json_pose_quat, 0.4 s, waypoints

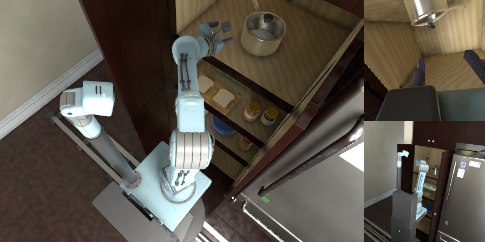R 487 121 1443, 94 -23 -27, 27 96 11, 72. Base. Camera -108 -173 2069, 34 30 -89, 65 -76 -1
{"arm": {"position": [0.487, 0.121, 1.443], "rotation": [0.605, 0.141, 0.783, -0.038], "gripper": 0.072}, "base": [0.000, 0.000, 0.000]}

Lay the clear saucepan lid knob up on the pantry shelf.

{"arm": {"position": [0.645, 0.087, 1.432], "rotation": [0.475, 0.168, 0.860, -0.077]}}
